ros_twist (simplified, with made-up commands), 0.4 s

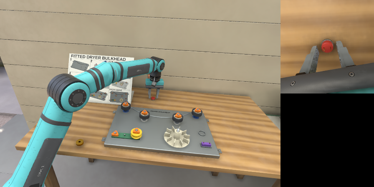R 926 -227 26, 0 1 -100, -50 86 0, 40. Camera 29 -547 595, 78 36 -50, 44 -90 4

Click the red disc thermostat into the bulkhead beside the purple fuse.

twist: {linear: {x: -0.001, y: 0.002, z: -0.007}, angular: {x: -0.01, y: 0.00, z: 0.00}}
gripper: {position: 0.040}
